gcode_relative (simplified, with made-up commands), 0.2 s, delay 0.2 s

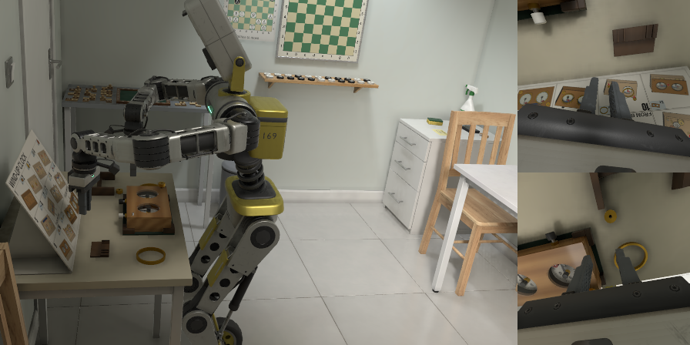R 342 -157 101, -1 0 -100, 0 -100 0, 38. L 484 146 102, 0 0 -100, 34 94 0, 19. Base. Camera 379 1680 854, -24 -90 -37, -97 21 11

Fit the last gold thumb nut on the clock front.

T1 G91 G1 X9.0 Y-5.0 Z-21.0
